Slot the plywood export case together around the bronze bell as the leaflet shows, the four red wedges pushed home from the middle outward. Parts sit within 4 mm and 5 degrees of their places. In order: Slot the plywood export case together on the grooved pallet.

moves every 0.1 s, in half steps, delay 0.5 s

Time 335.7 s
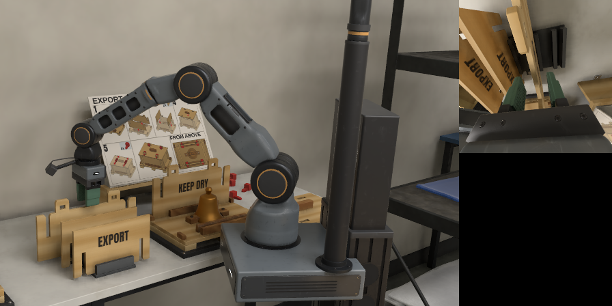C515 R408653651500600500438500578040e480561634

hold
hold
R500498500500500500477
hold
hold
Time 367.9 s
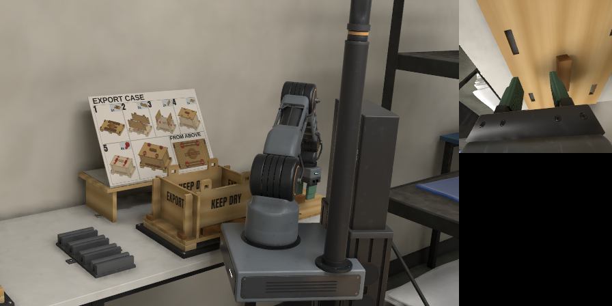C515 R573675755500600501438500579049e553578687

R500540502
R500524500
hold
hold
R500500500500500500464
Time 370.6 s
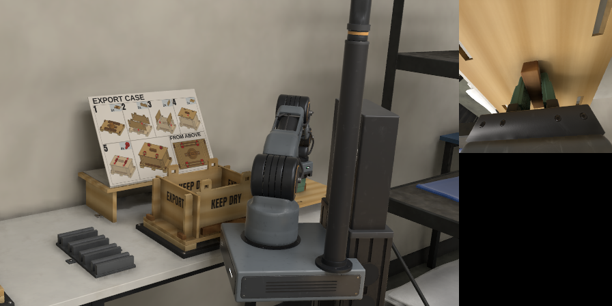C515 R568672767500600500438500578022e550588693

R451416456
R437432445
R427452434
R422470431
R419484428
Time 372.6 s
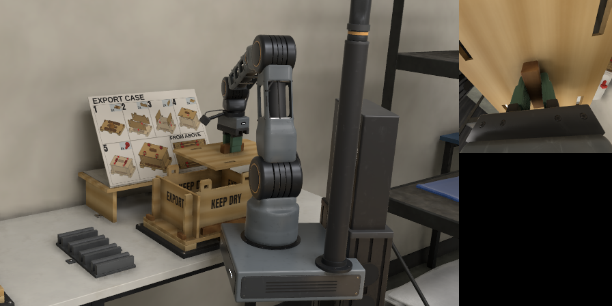C515 R505626712500600500438500578022e529541639

R498518498
hold
hold
R498504500
R498508500
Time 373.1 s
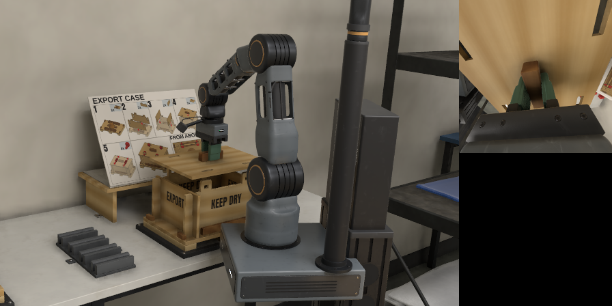C515 R491630699500600500438500578022e527540634

R498510500
R500510500
R500512500
R500514500
hold
hold
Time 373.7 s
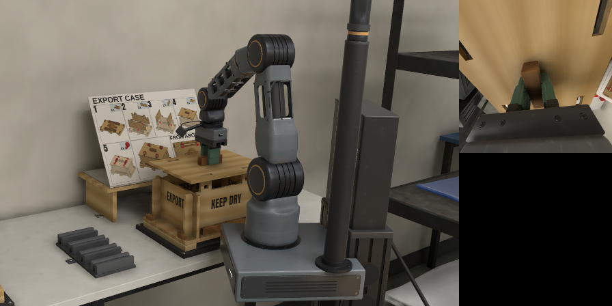C515 R490633699500600500438500578022e526540635

hold
R500506500
R500514500
R500520500500502500500
R500520500
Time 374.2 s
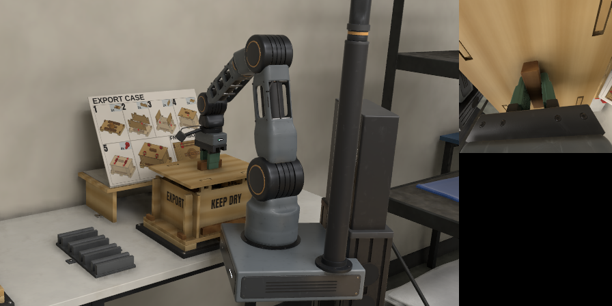C515 R490637700500600500438500578022e525541637

R500518500
R500516500
hold
R500502500
hold
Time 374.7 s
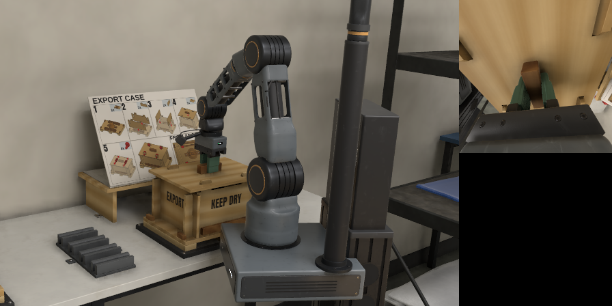C515 R490640700500600500438500579022e525541638

hold
R500502500502500500520
hold
hold
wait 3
R500500500500500500500
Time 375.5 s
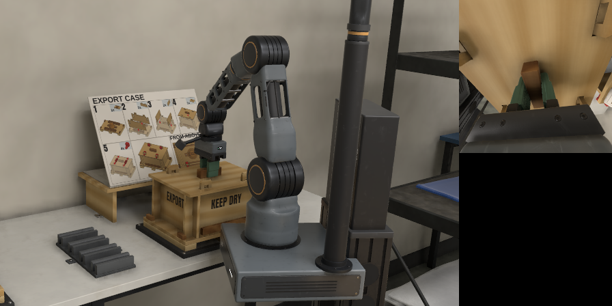C515 R490643700500600500438500579022e524542640

hold
hold
hold
R500486500
R500468498
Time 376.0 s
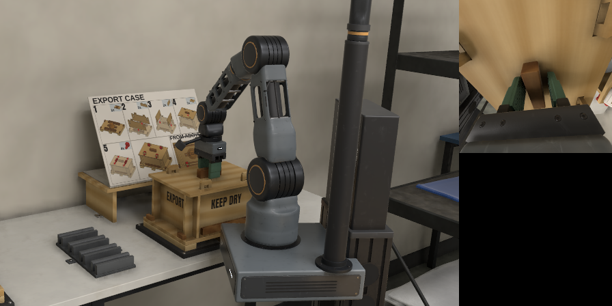C515 R490643700500600501438500579042e524542640

R495446485500494500500
R487436466500486500503
R474452438500476500500
R463478411500468500500
R457494398498464500500
R456498396498462500500
R457500398498462500500
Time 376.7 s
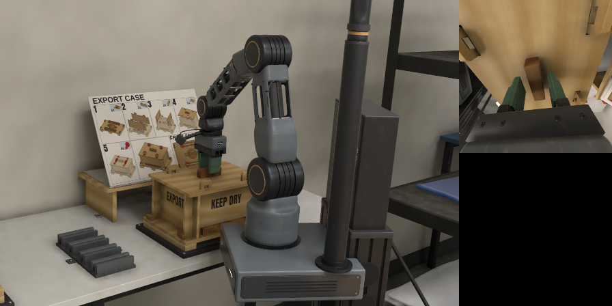C515 R490637698500600501437500578042e526541636

R457502398498462500500
R456502396498462500500
R456500396498462500500
R456500396498462500500
R457500398498462500500
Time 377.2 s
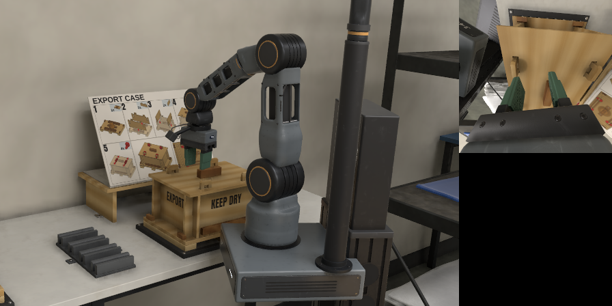C515 R481630677500600501418500558045e533539623

R457500398498462500500
R457500398498462500500
R459500402498464500500
R463502411498468500500
R471502434498476500500
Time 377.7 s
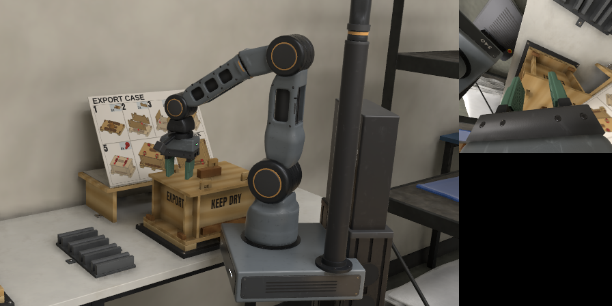C515 R469630650500600501404500527045e538539620

R482500457498484500500
R490500479
hold
hold
R500500500
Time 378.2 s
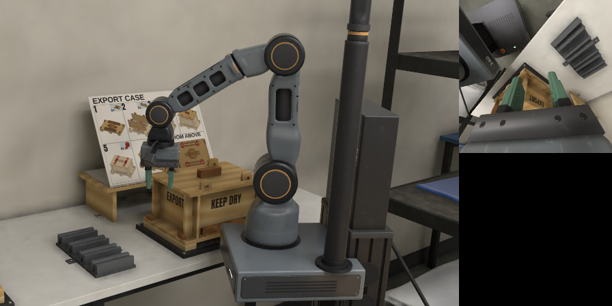C515 R459630625500600501400500494045e533539622

hold
hold
R500496500
R500482500e500482500
R500468500e498466500
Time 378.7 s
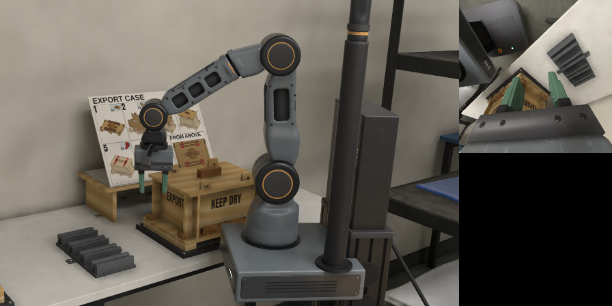C515 R456630619500600500401500487045e531539622

R500464500e498460500
R500474500e498470500
R500486500
hold
R500500500
hold
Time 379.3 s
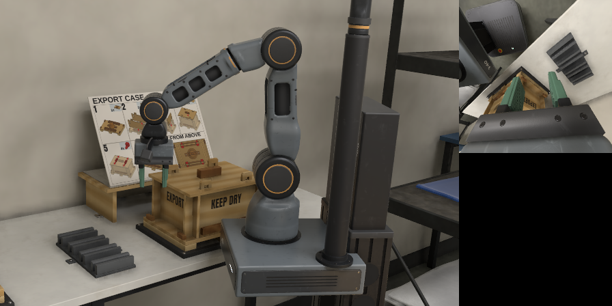C515 R456625619500600500401500488045e531536622

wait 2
B494500495
B484500488
B473501477
B463501468
B454502460
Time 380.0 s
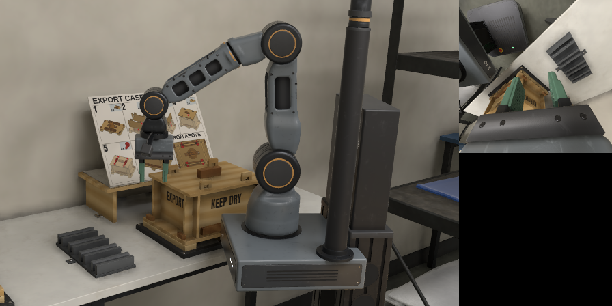C515 R456623619500600500401500488045e531532622

R502500502 B446502455
B440503449
B435504447
B431504444
B430504445
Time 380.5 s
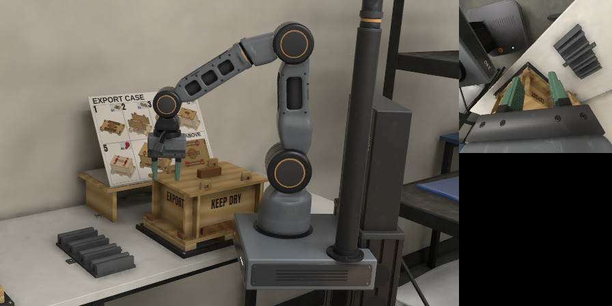C515 R466623625500600500400500493045e541532624

B430504445
B432504446
B436503450
B442503455
B449502460
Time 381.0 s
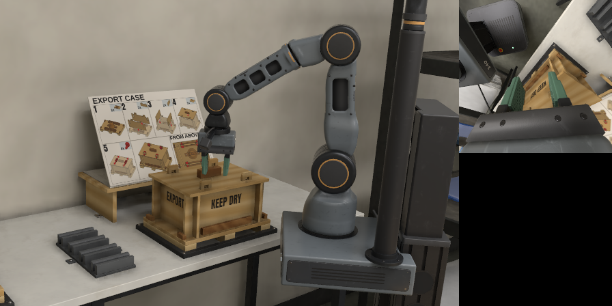C515 R499623642500600500401500511045e572532627

R498500500 B457502467
B466501475
B477501482
R496500499 B488501491
B500501494
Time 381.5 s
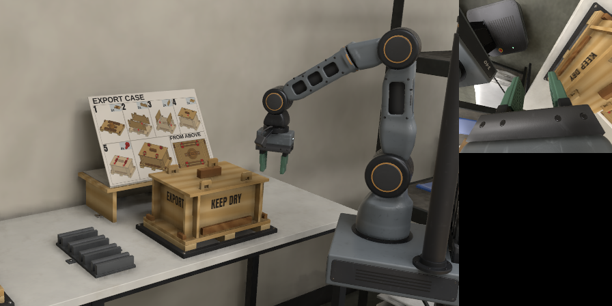C515 R538623652500600500405500530045e607532623

B512501488
B524500474
R498502502 B535499457
B546498445
R499500504 B554497437
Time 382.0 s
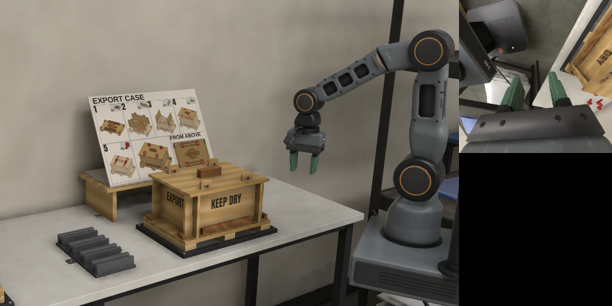C515 R556623654500600500408500538045e622532620

B561496431
B566496425
B568495424
B568495423
B566495425
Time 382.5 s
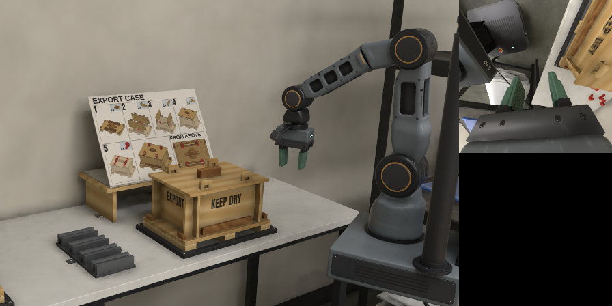C515 R548623668500600500412500547045e610532627

B563496432
B556496439
B548497448
B538498459
R502500498 B527498474
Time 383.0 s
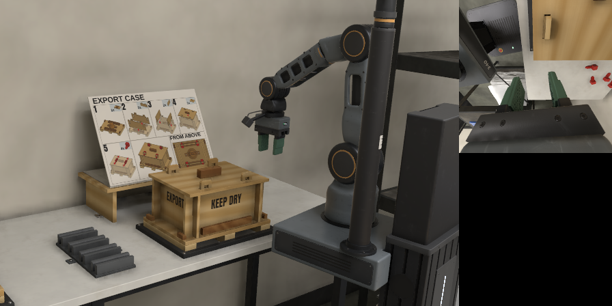C515 R536623706500600500427500568045e585532650

B515499486
R501500496
hold
R500498498
hold
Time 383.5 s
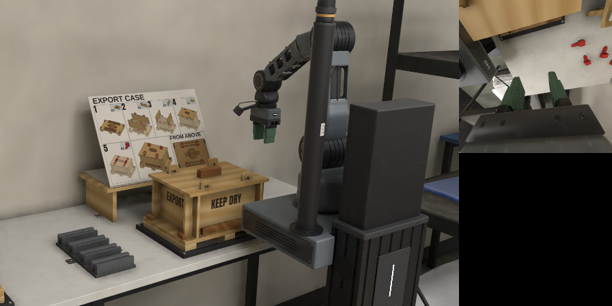C515 R533623739500600500443500582045e570532673

hold
R500500500
hold
hold
R498508511 B500500500
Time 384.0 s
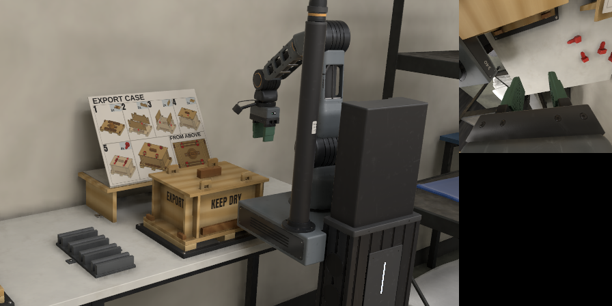C515 R533623742500600500445500583045e568532677

R495518525
R488532547
R483546564
R480556577
R477562584
R475562586
R476564588502498500500
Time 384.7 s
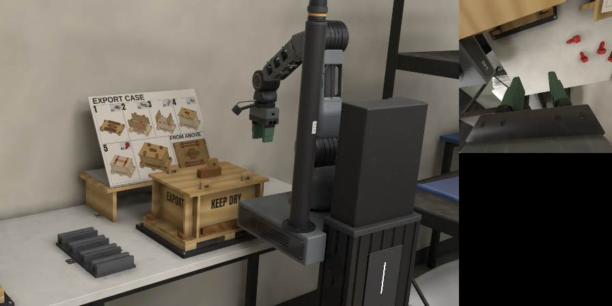C515 R533624745500600500445500583045e567532679

R478564590
R478564588
R478562588
R478562588
R478562590
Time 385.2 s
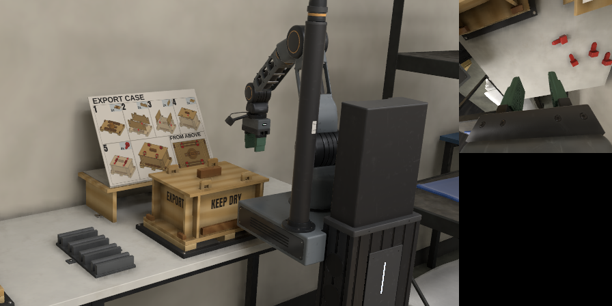C515 R527639764500600499445501583045e557538702

R476564590500498502500
R476564588
R477562586
R479558581
R481552575
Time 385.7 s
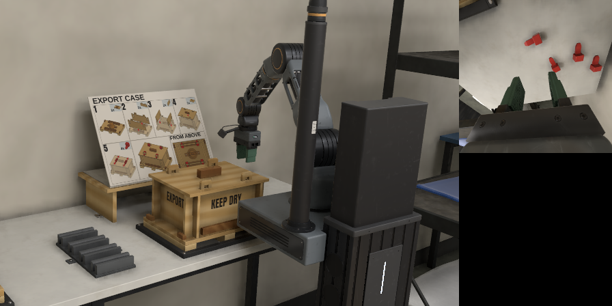C515 R522655787501600499444501583045e548554724

R486540556
R491524536
R495510517
hold
R500500502
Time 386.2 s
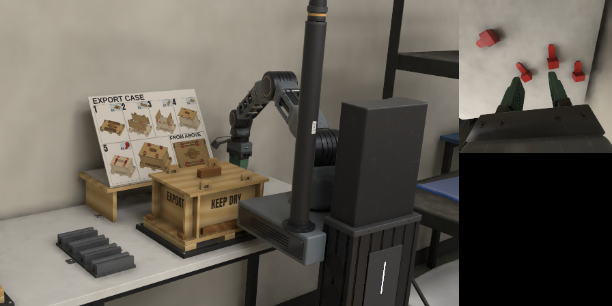C515 R516672809500600499443501582045e543580741

hold
hold
R500512498502500500493
R500524498
R500536498
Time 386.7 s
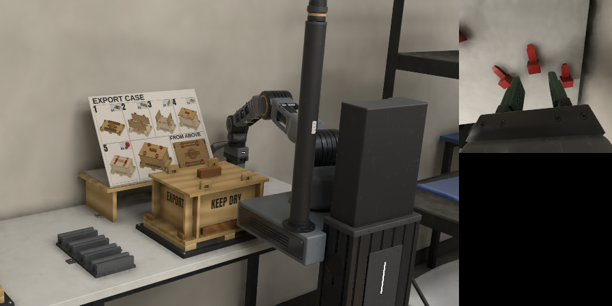C515 R514678818500600499443500582045e542594745

R500540500
R500536500
R498528500
R500516500
hold
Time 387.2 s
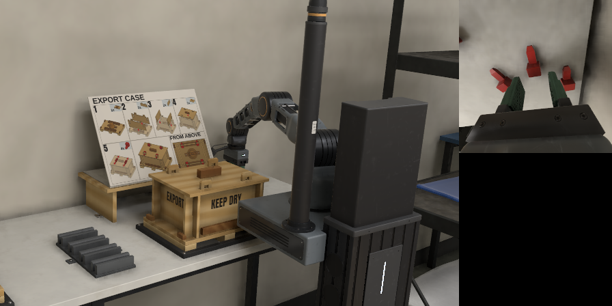C515 R514681817500600500443500582045e542594745

hold
R500500500500500500462
hold
hold
hold
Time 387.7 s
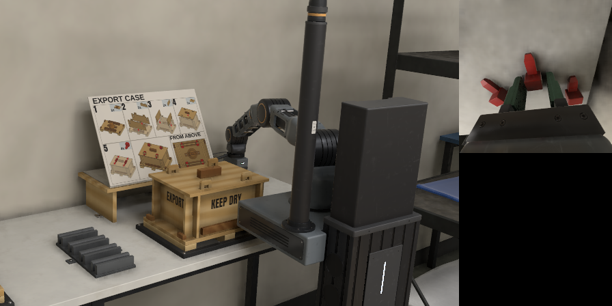C515 R514688817500600500443500582038e542600746

hold
hold
hold
hold
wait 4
R500484500
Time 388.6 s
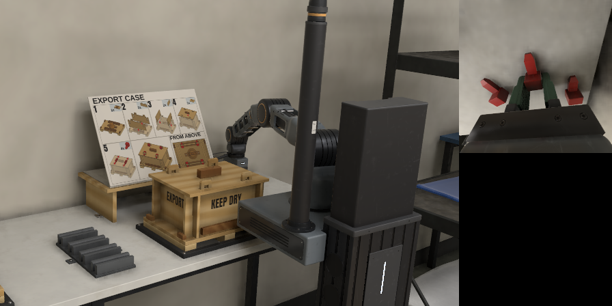C515 R514688817500600500443500582024e542600746

R501466496500502500500
R502444477500510500500
R506432454500522500500
R508428433500532500500
R510434421498536500500
R511438415498538500500
R508440413498540500500
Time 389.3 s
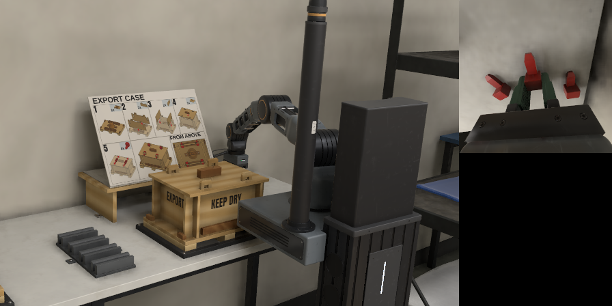C515 R514684817500600500445500583023e542597746

R506440411498542500500
R504442412498542498500
R502444410498540498500
R497446409498540500500
R493448408498540500500
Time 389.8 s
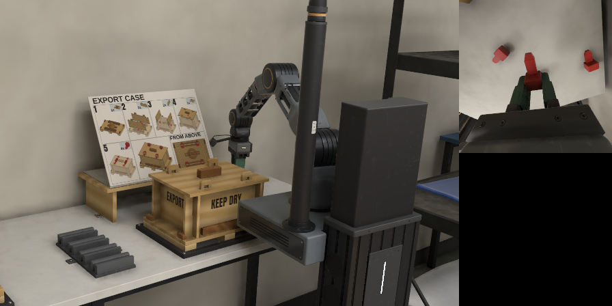C515 R516666798500600501472499596023e544570736

R491450406498540500500
R488452403498540500500
R486452401498540500500
R481454400498542498500
R477458399498542498500
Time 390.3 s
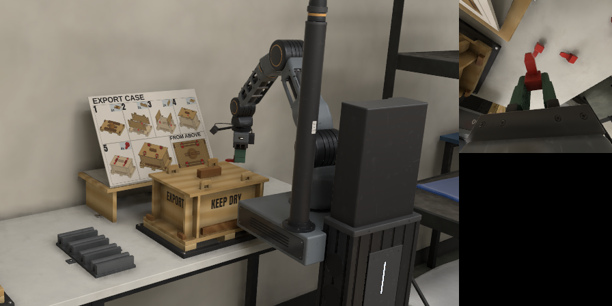C515 R516651775500600501508499600023e547550718

R473460397498540500500
R472460395498540500500
R472464393498540500500
R471476398498540500500
R474512413498534500500
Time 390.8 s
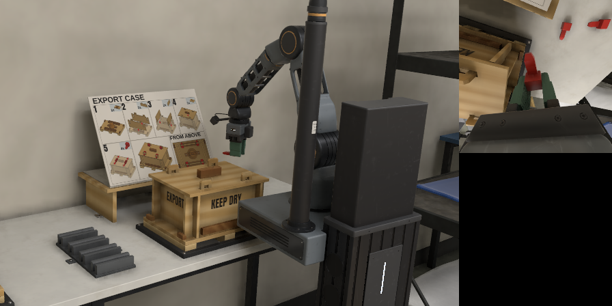C515 R512639749500600500544500590023e552538698

R480546435498526500500
R487554464498514500500
R495542487
R500522498
hold
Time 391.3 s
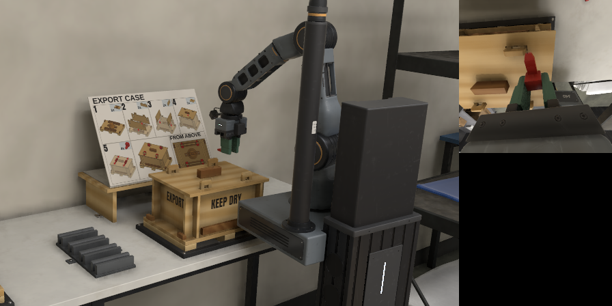C515 R505631723500600500572500569023e561533681

hold
hold
R494504503
R491508506502502500500
R487508508
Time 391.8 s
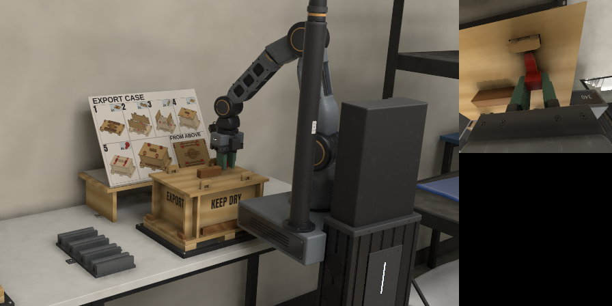C515 R503641716500600499578500563023e556534683

R488504512
R488502514
R487502517
R487500517
R487498517
R488498514
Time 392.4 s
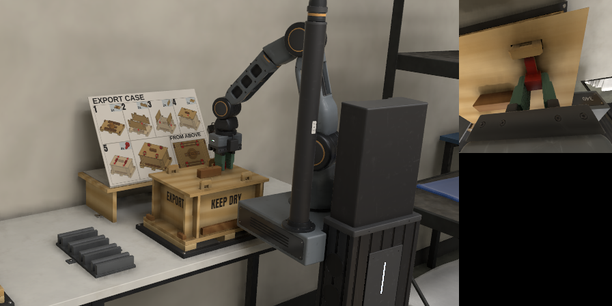C515 R501642717500600500579500562023e554534684

R488500514500500500500
hold
hold
hold
hold
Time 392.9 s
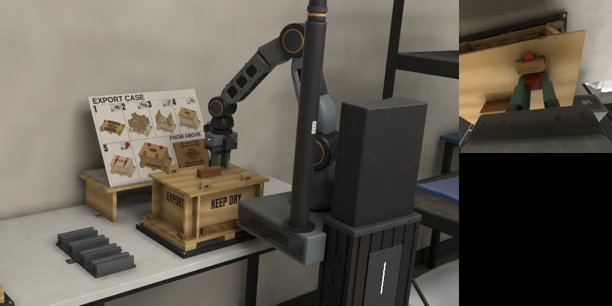C515 R498642721500600500579500562023e551535687

hold
R500500500500500500515
hold
hold
hold
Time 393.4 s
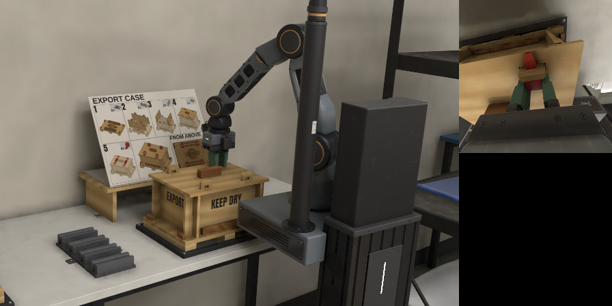C515 R497643723500600500579500562023e549536688

hold
hold
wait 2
R500486500
R501470504
R509450515500498498500
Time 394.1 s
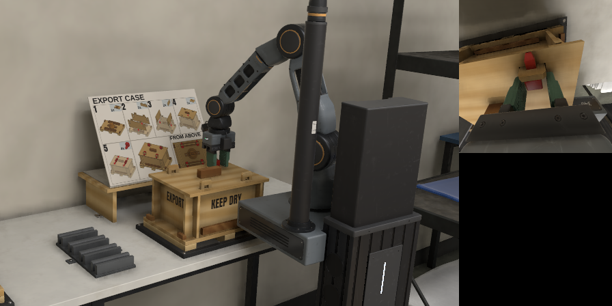C515 R497643723500600500579500562038e549536688

R520442531498498498506
R537462556495496497500
R549496576495494495500
R551522588495492495500
R546534591495492495500
R539544590497494494500
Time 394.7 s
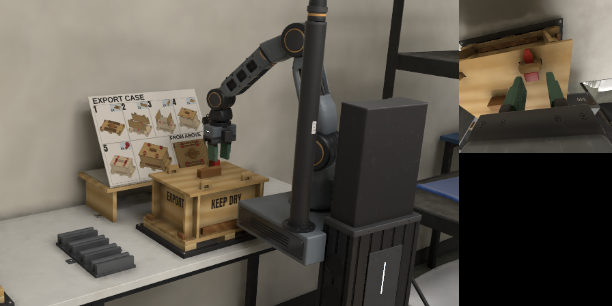C515 R498635725501600500578499563038e552535686

R529554590497494493500
R520562586495492495500
R511568583495492495500
R503574581497494494500
R496578576497494494500
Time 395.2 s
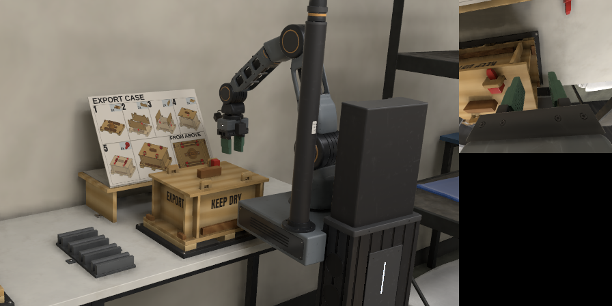C515 R510637745504600495574500567044e553536694

R489582573497494496500
R484584568497494496500
R483582560497494496500
R484576548
R491560528500498500500
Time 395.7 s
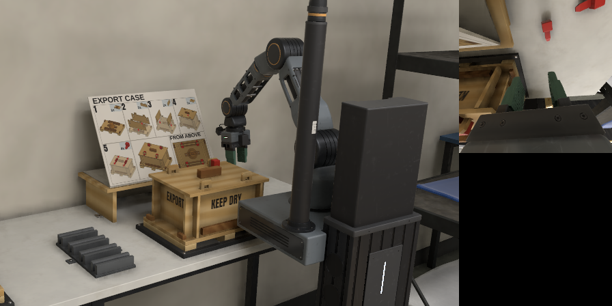C515 R513653767510599491570500571044e544548714

R494542511500498500500
R496522503
hold
R500502500
hold
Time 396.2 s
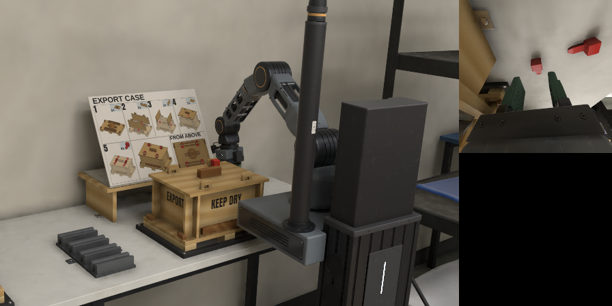C515 R510673783513598488567500574044e537568731

hold
hold
hold
R500502498
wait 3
R500510502500500500494
R500522502
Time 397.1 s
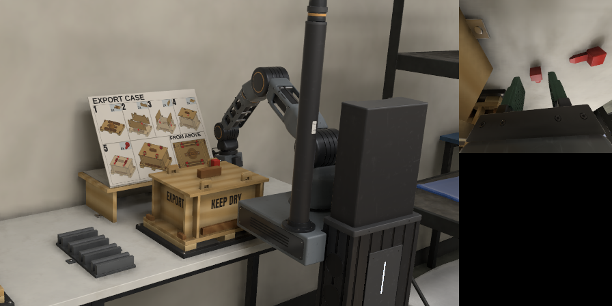C515 R510678783513598488567500575044e536573734

R500532502
R500536500
R502536500
R500528500
R500514500
R500504500
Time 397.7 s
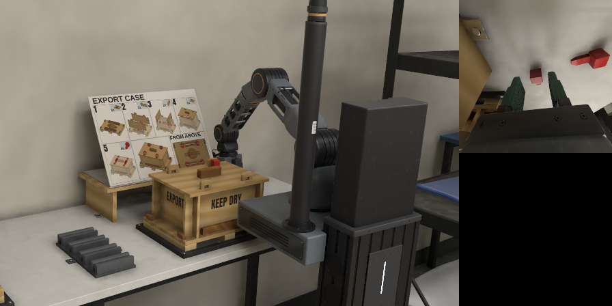C515 R510680783513598488567500575042e535574734

hold
R500500500502502500462
hold
R500500500500500500500
hold
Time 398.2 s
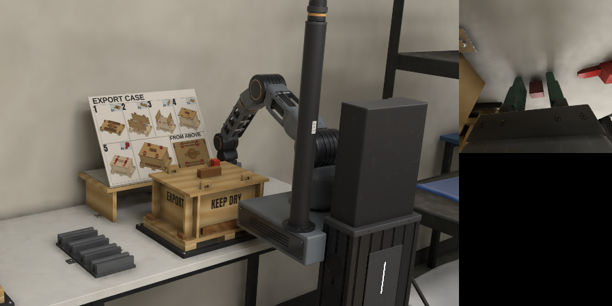C515 R510688783513598488567500575038e534579736

hold
hold
hold
hold
hold
